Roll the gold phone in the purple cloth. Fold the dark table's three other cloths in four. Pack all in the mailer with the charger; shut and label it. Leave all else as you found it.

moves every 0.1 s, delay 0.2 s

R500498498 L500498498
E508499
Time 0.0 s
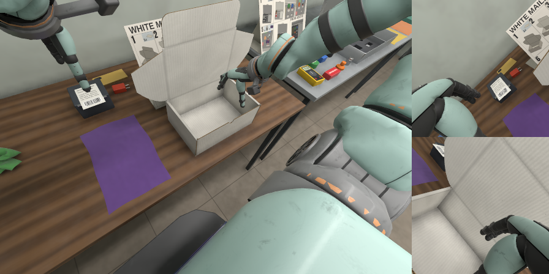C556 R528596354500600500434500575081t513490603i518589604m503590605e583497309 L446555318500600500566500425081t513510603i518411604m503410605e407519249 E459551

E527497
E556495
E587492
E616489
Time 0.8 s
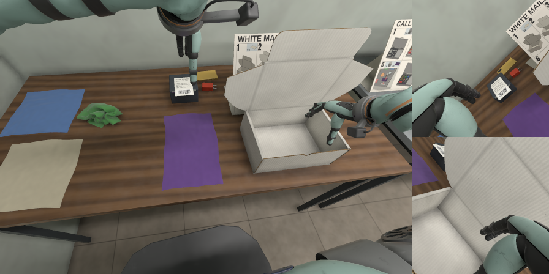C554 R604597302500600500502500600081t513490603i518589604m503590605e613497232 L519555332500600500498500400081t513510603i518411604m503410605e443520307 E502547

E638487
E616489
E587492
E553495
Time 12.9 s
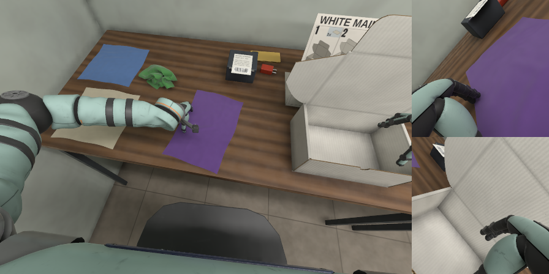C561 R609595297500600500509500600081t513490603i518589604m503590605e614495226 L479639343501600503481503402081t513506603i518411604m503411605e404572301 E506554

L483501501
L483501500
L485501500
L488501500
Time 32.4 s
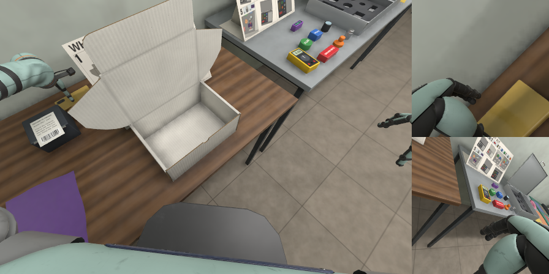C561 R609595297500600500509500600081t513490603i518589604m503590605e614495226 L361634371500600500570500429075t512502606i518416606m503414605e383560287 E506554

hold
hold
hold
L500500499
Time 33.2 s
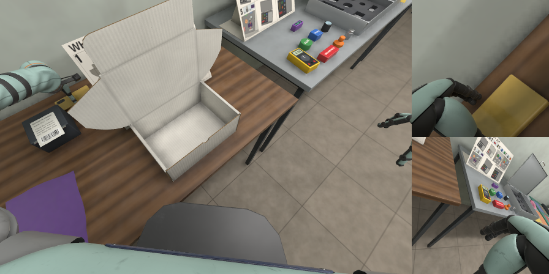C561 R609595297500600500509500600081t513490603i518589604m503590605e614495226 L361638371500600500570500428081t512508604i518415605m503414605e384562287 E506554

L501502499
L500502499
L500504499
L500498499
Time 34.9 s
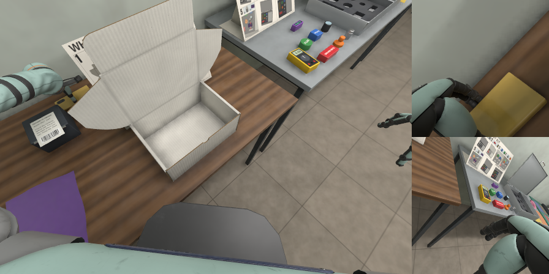C561 R609595297500600500509500600081t513490603i518589604m503590605e614495226 L361639372499600501570501428065t512500605i518422606m503421605e384562288 E506554

Lt501474498i500518500m500508500
hold
hold
L500499499
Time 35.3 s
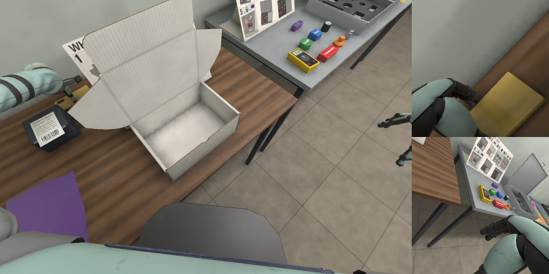C561 R609595297500600500509500600081t513490603i518589604m503590605e614495226 L361639372500600500570501428063t512497605i518422606m503421605e384562288 E506554

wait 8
L500497499
L500495499
L500491499
L501487498
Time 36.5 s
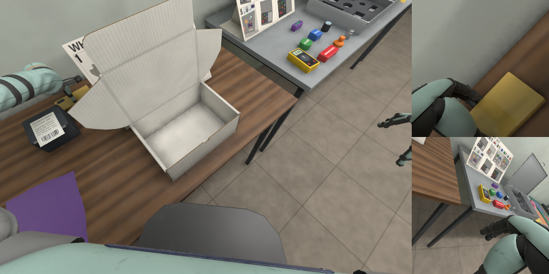C561 R609595297500600500509500600081t513490603i518589604m503590605e614495226 L361638371500600500570500428062t512497605i518422606m503421606e384562287 E506554

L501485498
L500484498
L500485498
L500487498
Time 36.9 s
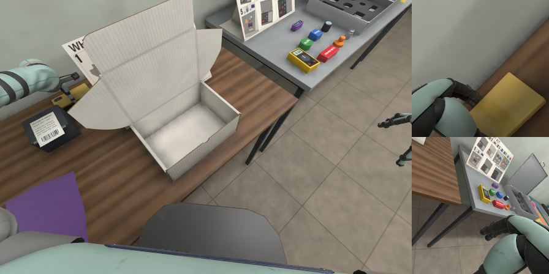C561 R609595297500600500509500600081t513490603i518589604m503590605e614495226 L361634371500600501570501428062t512497605i518422606m503421606e382559286 E506554

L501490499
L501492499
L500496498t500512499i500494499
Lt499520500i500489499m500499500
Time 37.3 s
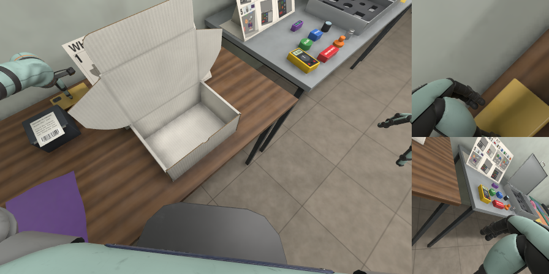C561 R609595297500600500509500600081t513490603i518589604m503590605e614495226 L361630371500600501570501428032t513477605i518437606m503427605e381556285 E506554

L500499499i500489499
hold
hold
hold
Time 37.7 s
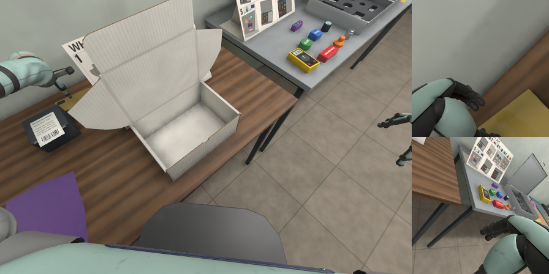C561 R609595297500600500509500600081t513490603i518589604m503590605e614495226 L361629371500600500570500428053t512493604i518427605m503427605e381556285 E506554

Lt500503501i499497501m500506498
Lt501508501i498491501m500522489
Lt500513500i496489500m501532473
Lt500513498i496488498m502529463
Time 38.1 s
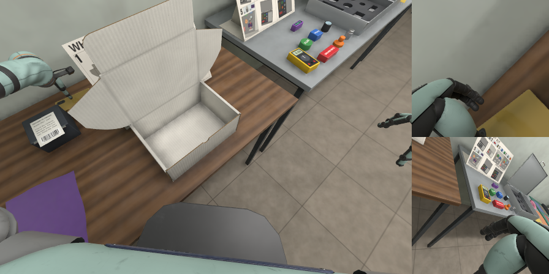C561 R609595297500600500509500600081t513490603i518589604m503590605e614495226 L361629371500600500570500428056t512497605i517423606m503435603e381556285 E506554

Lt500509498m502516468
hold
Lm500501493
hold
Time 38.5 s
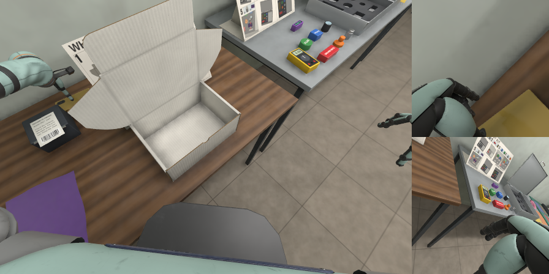C561 R609595297500600500509500600081t513490603i518589604m503590605e614495226 L361629371500600500570500428059t513510603i513413604m505463565e381556285 E506554

hold
L501501498500502500500t500496501i500501500
L502504497500504500500t500494502i500503501m500500499
L504509496500506500500t500490503i500507502m500500498
L505512495500508500500t500499500i499500500m500500499
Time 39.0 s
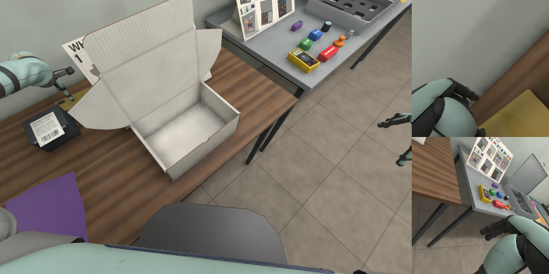C561 R609595297500600500509500600081t513490603i518589604m503590605e614495226 L361630371500600500568500427057t513509604i513414605m505463563e381557284 E506554

L505510496500508500500i500499500
L503506497500505500500m500500501
L502502498
L501499498500501500500t500501500
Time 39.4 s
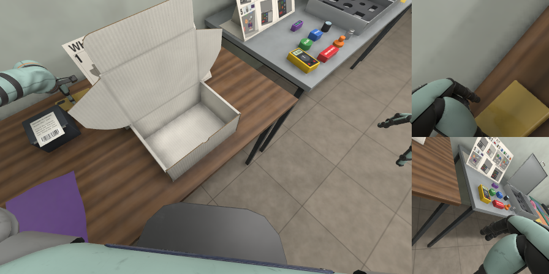C561 R609595297500600500509500600081t513490603i518589604m503590605e614495226 L363635369500600500560500420053t513505605i513416605m505463562e381559283 E506554

hold
hold
hold
L500500500
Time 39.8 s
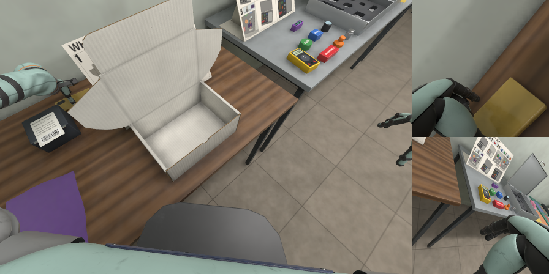C561 R609595297500600500509500600081t513490603i518589604m503590605e614495226 L363636369500600500559500419055t513507604i513415605m505463562e380559283 E506554

L500503500
L501504499
L501503499501500500500
L500503499
L500504498
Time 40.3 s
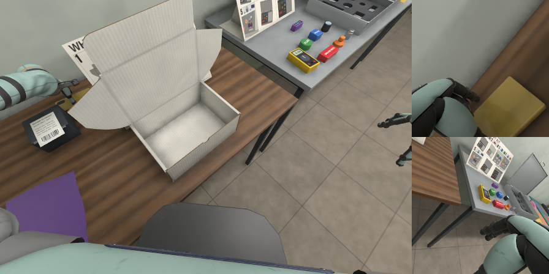C561 R609595297500600500509500600081t513490603i518589604m503590605e614495226 L363638369500600500559500419055t513507604i513415605m505463562e381560284 E506554

L500504498
L500503499501500501500
L500504499
L500499499500500500500
